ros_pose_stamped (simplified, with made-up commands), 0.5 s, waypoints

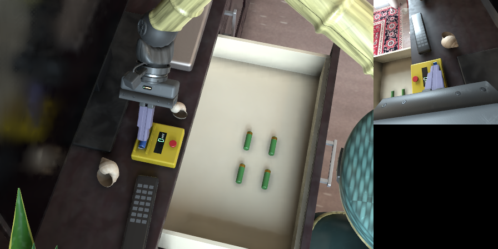R 587 -12 191, 0 65 -76, 100 1 0, 0. Camera 339 589 1302, 13 -50 -86, -97 -24 0
pose: {position: {x: 0.5872, y: -0.0122, z: 0.1911}, orientation: {x: -0.662, y: -0.666, z: -0.244, w: 0.244}}
gripper: {position: 0.0000}

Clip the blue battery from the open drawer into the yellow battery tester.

pose: {position: {x: 0.5874, y: -0.0138, z: 0.2065}, orientation: {x: -0.663, y: -0.666, z: -0.241, w: 0.242}}
gripper: {position: 0.0002}
